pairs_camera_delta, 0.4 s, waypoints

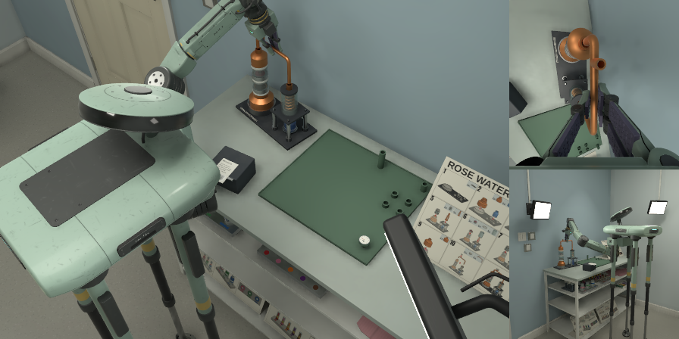R 60 -391 1844, 32 46 83, 72 -69 10, 10. Base. Camera 1442, -7 -66 -75

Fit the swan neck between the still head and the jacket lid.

position x=+0 y=+3 z=+2 rotation rx=+0.1 ry=+0.5 rz=+0.6 grip=-10 | base forward=+0 left=+0 turn_left=+0.0
